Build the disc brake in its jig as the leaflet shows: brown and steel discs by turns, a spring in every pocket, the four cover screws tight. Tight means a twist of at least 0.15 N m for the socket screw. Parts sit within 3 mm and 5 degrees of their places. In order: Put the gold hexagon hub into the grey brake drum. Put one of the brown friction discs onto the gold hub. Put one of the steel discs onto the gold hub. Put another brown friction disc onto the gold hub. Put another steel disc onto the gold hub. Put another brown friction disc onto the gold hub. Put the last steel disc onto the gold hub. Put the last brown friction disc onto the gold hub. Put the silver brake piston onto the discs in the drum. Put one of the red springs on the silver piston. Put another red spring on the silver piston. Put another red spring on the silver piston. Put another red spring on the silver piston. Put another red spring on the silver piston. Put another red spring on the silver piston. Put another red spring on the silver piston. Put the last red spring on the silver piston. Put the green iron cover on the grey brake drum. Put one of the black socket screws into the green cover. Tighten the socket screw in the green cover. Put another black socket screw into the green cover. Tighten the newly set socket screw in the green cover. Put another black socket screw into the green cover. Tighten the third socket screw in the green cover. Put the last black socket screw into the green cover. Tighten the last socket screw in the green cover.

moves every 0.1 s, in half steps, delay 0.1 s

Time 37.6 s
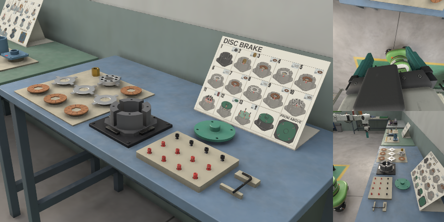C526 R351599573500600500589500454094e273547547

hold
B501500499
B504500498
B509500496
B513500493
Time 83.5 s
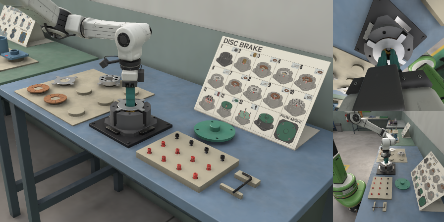C526 R476639553500600500502500400013e408581600

R498508500
R498506502
hold
hold
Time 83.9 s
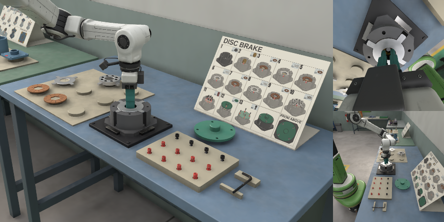C526 R476641553500600500502500400013e407581600

hold
R500510500
R500522500
R500522498
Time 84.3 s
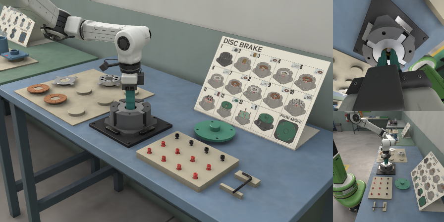C526 R476643553500600500502500400013e407582599

R500514498500502500500
R500508500
R500502500
hold
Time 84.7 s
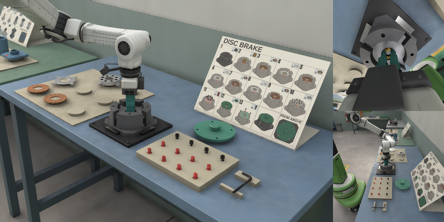C526 R476646553500600500501500400013e407583599

hold
R500498500500500500494
R500498500500500500494
R500498500500500500494
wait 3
R500500500500500500495
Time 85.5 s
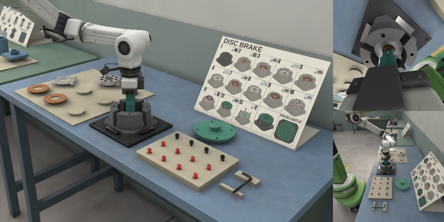C526 R476646553500600500501500400004e407583599

hold
hold
hold
hold
hold
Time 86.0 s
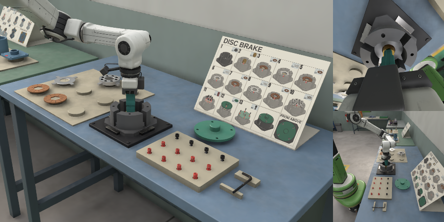C526 R476646553500600500501500400000e407583599

hold
R498478502
R489458506500498500500
R461452524500496500500e462472522
R432458541500492500500e424468527
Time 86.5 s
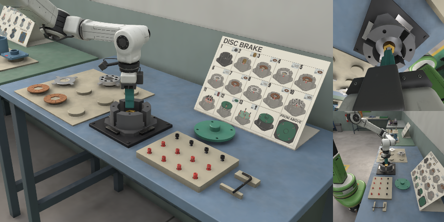C526 R474640554500600500502500400000e406582600

R414470552500492500500
R407482555500492502500
R404492558500490502500
R404496558500490500500
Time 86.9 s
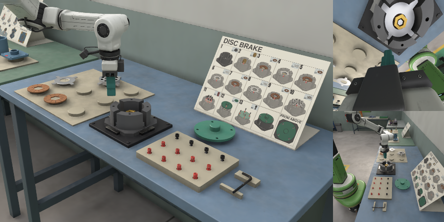C526 R456635565500600500508500400000e386576604

R405498556500490500500
R403498556500490502500
R405500556500490502500e385454472
R404500558500490500500
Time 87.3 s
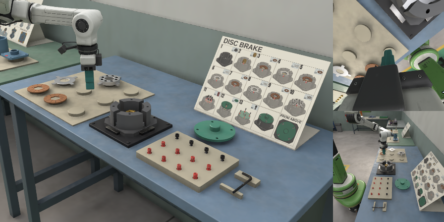C526 R435634577500600500515500401000e359569600

R404504558500492500500
R405508556500492500500
R407516557500490502500
R411526556500490502500
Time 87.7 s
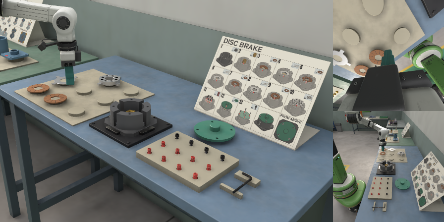C526 R415636589501600500522500402000e336560591

R420546549500492500500
R436560540502494500500
R462554522502496500500
R486540508
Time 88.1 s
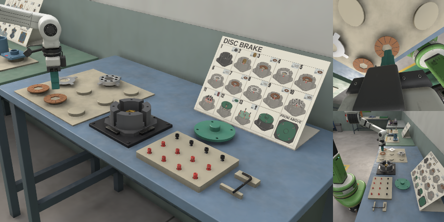C526 R400646599500600500527500404000e325558580

R498524502
R500512500
hold
hold
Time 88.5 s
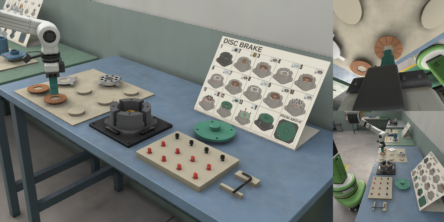C526 R399651599500600500527500404000e325561579

R500500500
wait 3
R500510500
R502522500
R502524500
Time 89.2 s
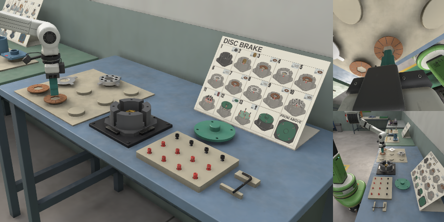C526 R399652599500600500527500404000e325562579

R500516500
R500510500
hold
hold
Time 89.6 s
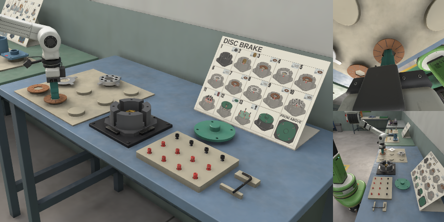C526 R399656599500600500527500404000e326564578

hold
R498500500500500500514
R500500500500500500508
hold
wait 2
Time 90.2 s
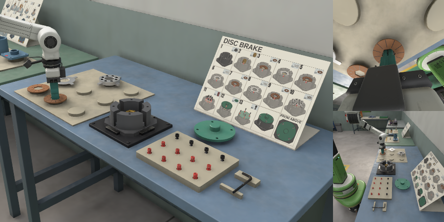C526 R399656599500600500527500404003e326564578

hold
R500488498
R501468496
R514442490
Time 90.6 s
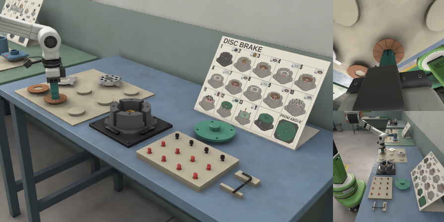C526 R399655599500600500527500404003e326564578

R534424480e508466526
R556424467
R573438456
R586458448
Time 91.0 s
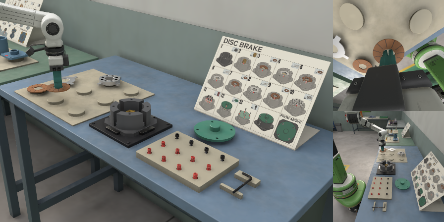C526 R406641595500600500527500404003e328558583

R591474445
R593484443
R596490442
R596496442
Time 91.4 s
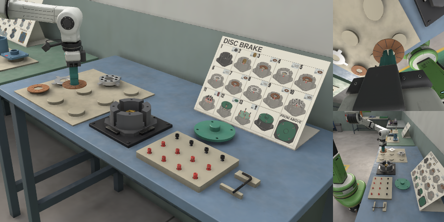C526 R425634584500600500527500404003e343564594

R596498442
R596500442e619540527
R594500441e623536517
R594500441e623534507
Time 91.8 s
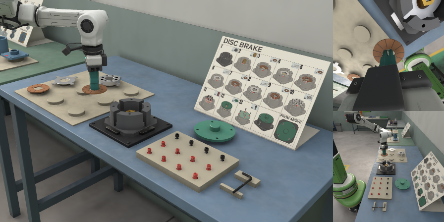C526 R445634572500600500527500404003e368574601

R596502442e622530499
R593504443
R591508445
R573514456
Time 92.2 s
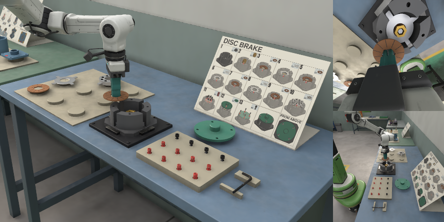C526 R465635559500600500527500404003e394580601

R543520473
R518518489
R507512497
R502504498
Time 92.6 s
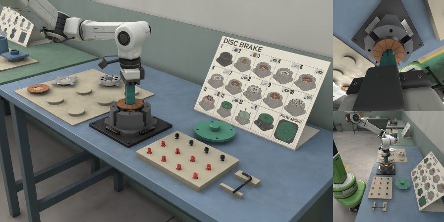C526 R476638553499600500527500404003e407584598

hold
hold
hold
R500508500
R498518500
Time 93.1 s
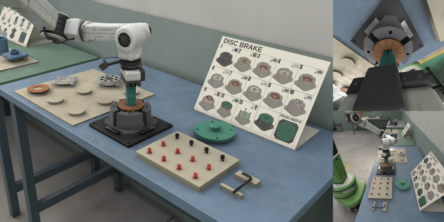C526 R476639553500600500527500404003e407584598

R498526500
R500524500
R500518500
R500512500
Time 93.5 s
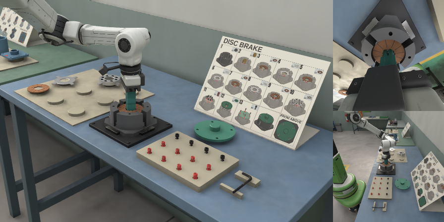C526 R476644553500600500527500404003e406586596

R500506500
hold
hold
R500498500500500500495
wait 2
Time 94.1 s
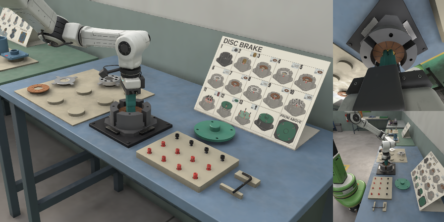C526 R476646553500600500527500404003e405587596

hold
hold
hold
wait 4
R498478502
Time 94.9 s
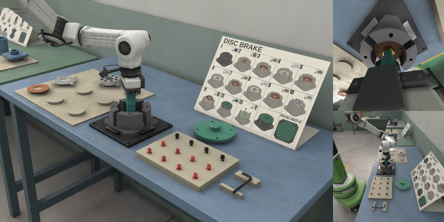C526 R476646553500600500527500404000e405587596

R492458509e497478516
R472452534500502500500e469468527
R451460560500504500500e434464531
R436472578500506500500e410464529
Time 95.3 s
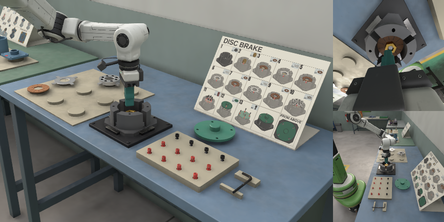C526 R473639556500600500527500404000e403583599

R431482581500508500500e401464521
R431490583500506502500e398466513
R430494585500506502500e402464505
R430498585500506500500e405464500
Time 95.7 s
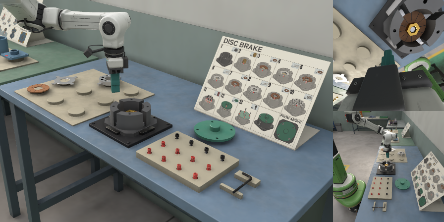C526 R459634573500600500522500403000e383575604

R430500585500508500500
R429500583500508500500
R431498583500506500500
R430498585500506500500
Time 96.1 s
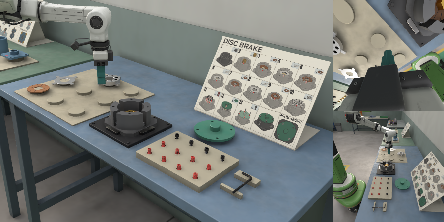C526 R444634591500600500517500401000e363568602

R430500585500506500500
R430500585500506500500e444468482
R431500583502506500500
R431500583502506500500
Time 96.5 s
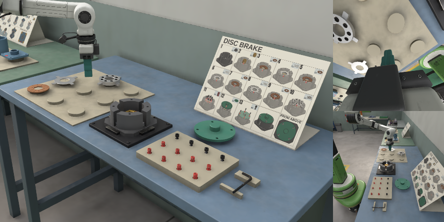C526 R430634609500600499513499401000e349562598

R431502583500506500500
R430504585500508500500
R430508585500508500500e479486490
R433516584502506500500e489490496
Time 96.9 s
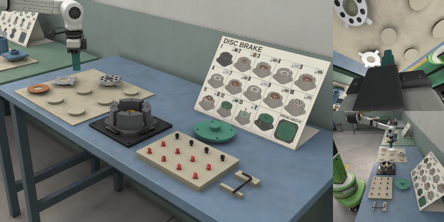C526 R415635627500600499507499400000e341558594

R433528580502506502500
R444546567
R454560555500504500500
R474556532
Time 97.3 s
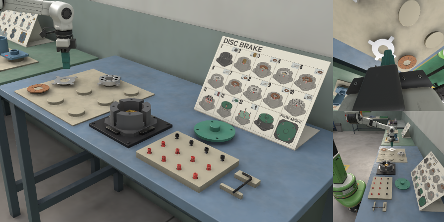C526 R401641644500600499503499400000e340559594

R490542510
R500524500
R502512500
hold
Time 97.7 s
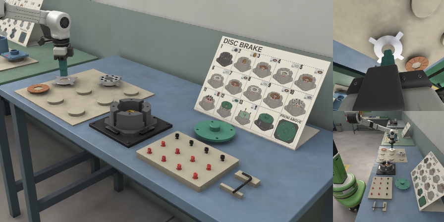C526 R397650648500600499502499400000e342564593

R500502500
hold
hold
hold
R500510498
